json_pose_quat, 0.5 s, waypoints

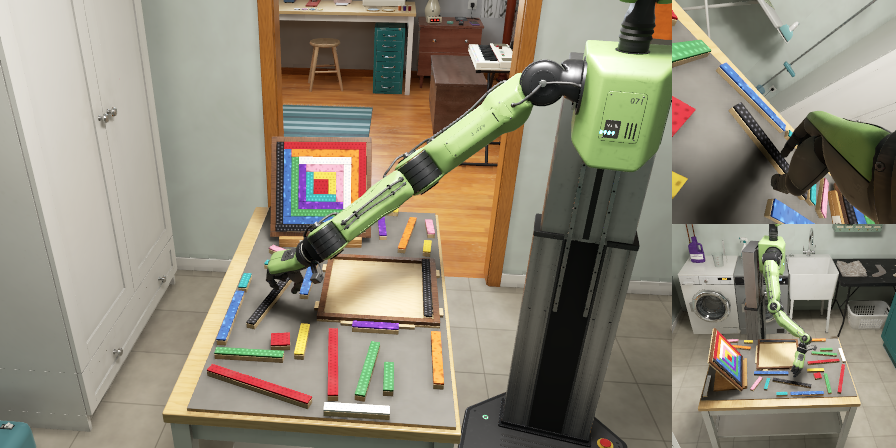R 328 -698 65, -34 -11 -94, 9 -99 8, 17, tips 15 25 124, 15 69 126, 6 44 74, -10 40 66. Base. Camera 1536 -174 946, -84 -27 -47, -31 95 0
{"arm": {"position": [0.328, -0.698, 0.065], "rotation": [0.049, 0.983, 0.036, -0.173], "gripper": 0.017, "thumb": [0.015, 0.025, 0.124], "index": [0.015, 0.069, 0.126], "middle": [0.006, 0.044, 0.074], "ring": [-0.010, 0.040, 0.066]}, "base": [0.000, 0.000, 0.000]}

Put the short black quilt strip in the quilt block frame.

{"arm": {"position": [0.331, -0.698, 0.064], "rotation": [0.049, 0.983, 0.040, -0.174], "gripper": 0.016, "index": [0.015, 0.069, 0.125], "middle": [0.006, 0.044, 0.075], "ring": [-0.010, 0.040, 0.065]}, "base": [0.086, -0.006, -0.136]}
